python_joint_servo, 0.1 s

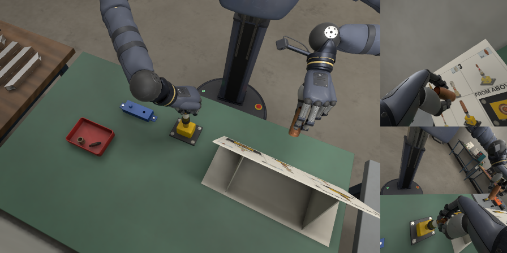R joints 92 26 -101 69 132 -83 -95, 535 -94 161, 0 -1 -100, -67 74 -1, 2, tips 13 35 124, 24 52 125, 6 53 124, -10 41 58, -21 41 52. L joints 85 62 -91 138 19 -84 90, 519 219 243, 47 6 -88, -87 -12 -47, 20, tips 16 -27 124, 23 -63 125, 6 -62 125, -10 -43 56, -22 -42 51. Torso joints 775. Camera 909 49 830, -43 -15 -89, -33 94 0
right.servo_j([1.604, 0.455, -1.760, 1.205, 2.306, -1.447, -1.653])
right.gripper.move(0.002)
right.move_thumb(0.013, 0.035, 0.124)
right.move_index(0.024, 0.052, 0.125)
right.move_middle(0.006, 0.053, 0.124)
right.move_ring(-0.010, 0.041, 0.058)
right.move_little(-0.021, 0.041, 0.052)
left.servo_j([1.479, 1.079, -1.592, 2.412, 0.327, -1.461, 1.563])
left.gripper.move(0.020)
left.move_thumb(0.016, -0.027, 0.124)
left.move_index(0.023, -0.063, 0.125)
left.move_middle(0.006, -0.062, 0.125)
left.move_ring(-0.010, -0.043, 0.056)
left.move_little(-0.022, -0.042, 0.051)
torso.move(0.775)

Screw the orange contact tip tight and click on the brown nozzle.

right.servo_j([1.640, 0.608, -1.803, 1.430, 2.275, -1.113, -1.254])
right.gripper.move(0.000)
right.move_thumb(0.017, 0.048, 0.120)
right.move_index(0.023, 0.046, 0.122)
right.move_middle(0.005, 0.048, 0.122)
right.move_ring(-0.010, 0.041, 0.057)
right.move_little(-0.021, 0.041, 0.051)
left.servo_j([1.478, 1.081, -1.592, 2.414, 0.324, -1.462, 1.565])
left.gripper.move(0.005)
left.move_thumb(0.018, -0.045, 0.119)
left.move_index(0.021, -0.051, 0.121)
left.move_middle(0.006, -0.056, 0.122)
left.move_ring(-0.010, -0.042, 0.056)
left.move_little(-0.021, -0.041, 0.052)
torso.move(0.776)
